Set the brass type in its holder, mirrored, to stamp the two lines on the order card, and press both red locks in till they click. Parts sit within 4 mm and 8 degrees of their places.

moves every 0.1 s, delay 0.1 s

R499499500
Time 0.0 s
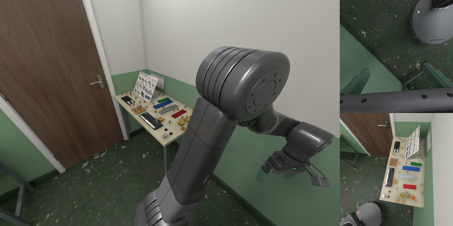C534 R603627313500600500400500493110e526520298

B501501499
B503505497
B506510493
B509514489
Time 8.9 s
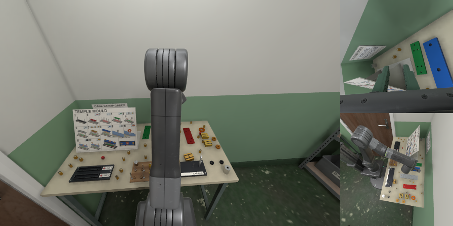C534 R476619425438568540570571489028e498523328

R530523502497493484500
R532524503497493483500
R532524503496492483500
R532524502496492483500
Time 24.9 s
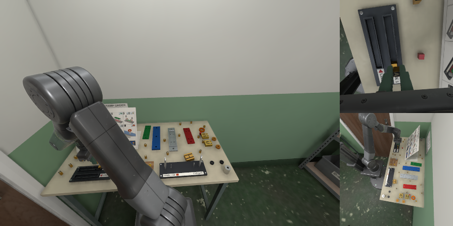C534 R393656351501600500495500600013e442532310

hold
hold
hold
hold
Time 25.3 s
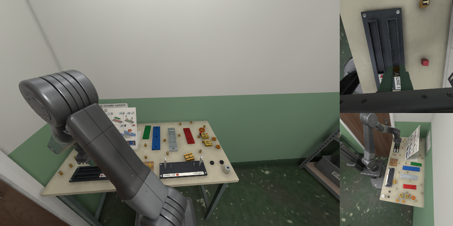C534 R392658351500600500493500600013e441532310

hold
R502500500
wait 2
R501499500
hold
R501500500
R501505499
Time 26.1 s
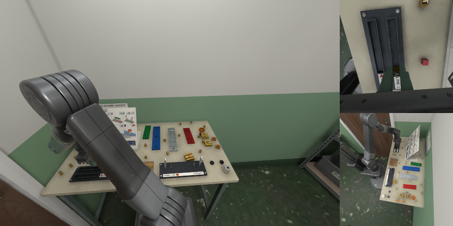C534 R393658351500600500493500600013e441532310

R502511499499499501500
R501512499
R501509500
R501507500
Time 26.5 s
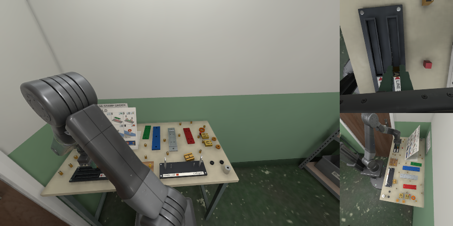C534 R393663351500600499492501600013e439534312

R502506500
R502506499
R502505499
R502503500
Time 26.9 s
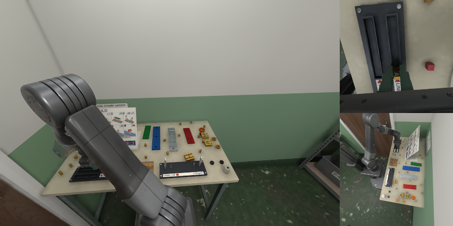C534 R393666351500600499492501600013e437535312

hold
hold
R501499500500500500516
hold
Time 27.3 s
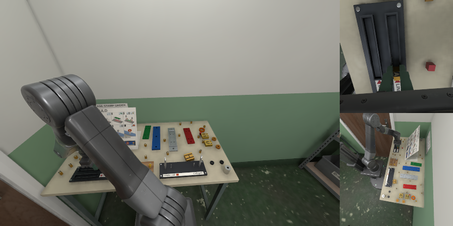C534 R394666351500600499493501600013e437535313

hold
hold
hold
hold
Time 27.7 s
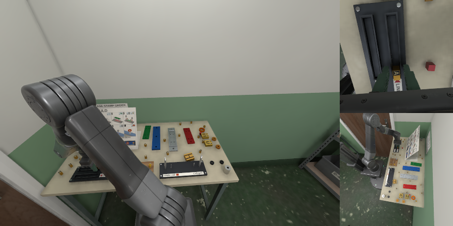C534 R394666351500600499493501600029e437535313

R501498499
R501492499
R503484499500499500500
R510479496501491500500
R520479493501483500500
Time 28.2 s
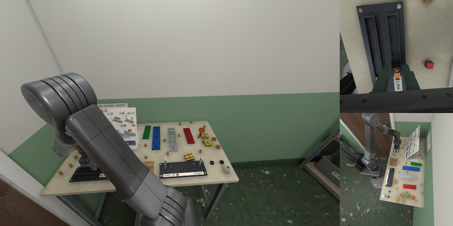C534 R394662350500600499490501600029e442532310

R531485488500477500500
R540491485500473500500
R545496483500471500500
R545500483500471500500
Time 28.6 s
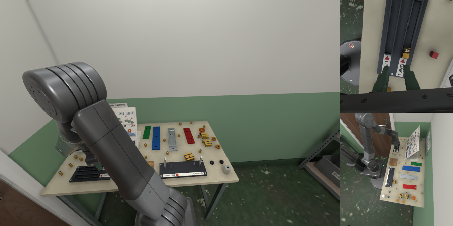C534 R408656345499600500455500589029e454525305

R540504485500473500500
R534505488500477499500
R525505491500484499500
R516505494500490500500
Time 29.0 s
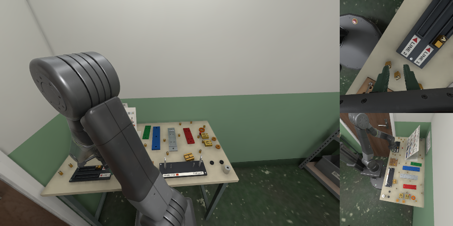C534 R424658339500600500426500567029e460522303

R508503497500495500500
R503501499
hold
hold
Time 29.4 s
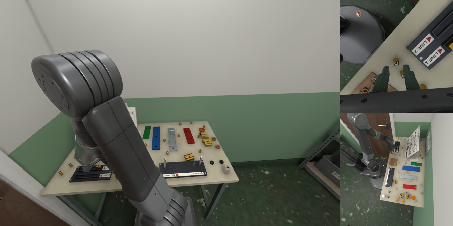C534 R427659338500600500421500562029e460521303

hold
R500506499
R499513497
R498518497499499500500
R498519498
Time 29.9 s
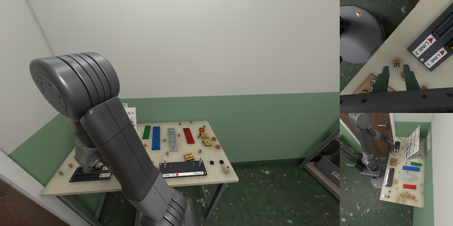C534 R427663337500600500421500562029e455524305

R499515499500500500500
R501510499
hold
R501501500
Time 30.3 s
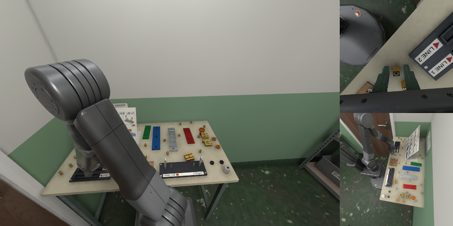C534 R426669337500600499421500561029e451526307

hold
hold
R501499500500500500472
hold
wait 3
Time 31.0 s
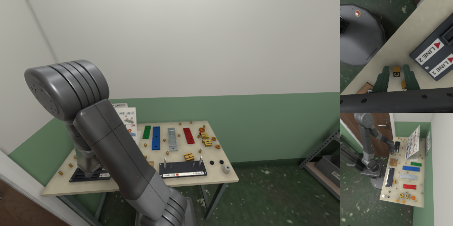C534 R426669337500600499421500561016e451526307

hold
R501498500
R500490500500502500500
R498480501500504500500
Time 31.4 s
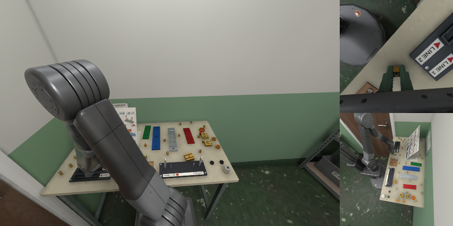C534 R426667337500600499422500562013e452525306

R491470503500512500500
R481465507500520500500
R468472512500525500500
R457484517500527500500
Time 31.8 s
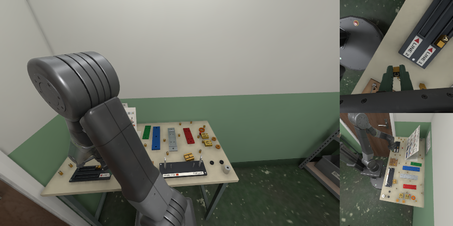C534 R417654340500600500441500581013e458522303

R451494519500528500500
R451500519501527500500
R456504517501525500500
R462507514500522501500
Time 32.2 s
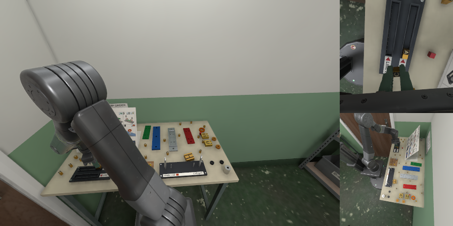C534 R397654348501600500477500597013e446529307

R475511509500516501500
R488512505500509501500
R497507502
R501502500
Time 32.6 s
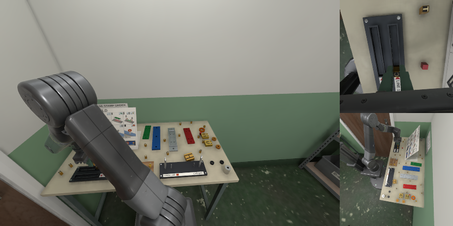C534 R390658351500600500493500600013e440533310

hold
hold
R501505499
R502511498
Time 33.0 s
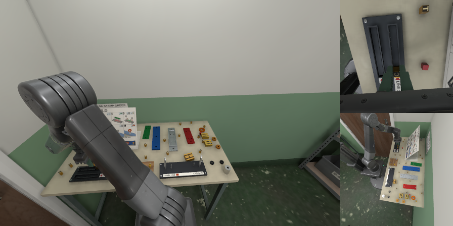C534 R390659351500600500493500600013e439533310

R502512498
R502510499
R501508500
R501507500
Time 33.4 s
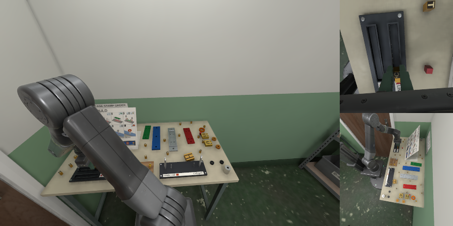C534 R390664350500600500493500600013e437535312

R502506500
R503505500
hold
hold
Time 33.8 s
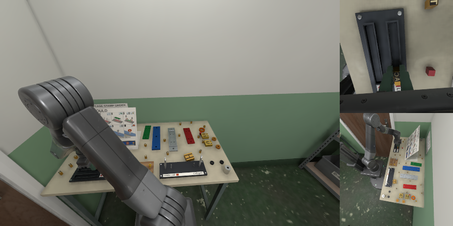C534 R390667350500600500493500600013e436536312

hold
R501500499501500500516
hold
hold
hold
